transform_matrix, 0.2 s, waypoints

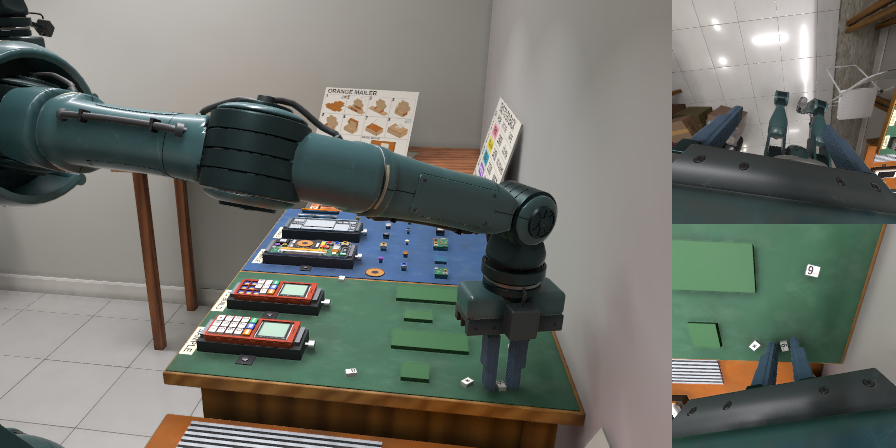R 266 -724 16, 0 0 -100, 56 -83 0, 18. L 313 162 269, 0 0 -100, 0 -100 0, 110. Base. Camera -349 -828 428, 83 44 -34, 47 -88 0
right matrix: 0.827 0.563 -0.004 0.266 0.563 -0.827 -0.004 -0.724 -0.005 0.001 -1.000 0.016; gripper: 0.018
left matrix: 1.000 0.002 0.000 0.313 0.002 -1.000 -0.001 0.162 0.000 0.001 -1.000 0.269; gripper: 0.110
base: 0.000 0.000 0.000

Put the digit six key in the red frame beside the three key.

right gripper: 0.008
